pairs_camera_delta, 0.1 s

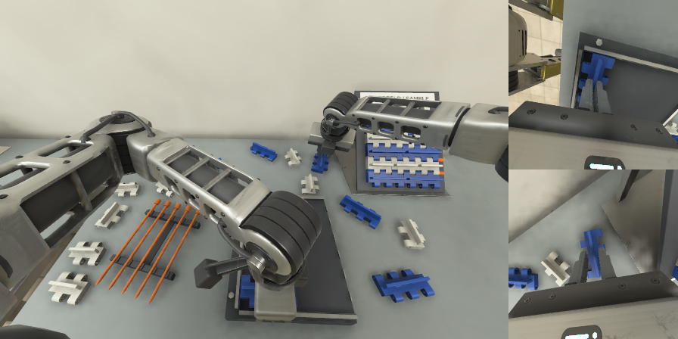R 225 -54 622, 15 37 92, 93 25 -25, 21. L 25 207 337, 0 71 71, 3 -71 71, 5. Base. Head 10 45. Camera 450, 0 -71 -71

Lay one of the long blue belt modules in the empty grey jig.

R: position x=+0 y=+7 z=+7 | L: position x=+0 y=+4 z=+3 grip=-5 | base forward=+0 left=+0 turn_left=+0.0
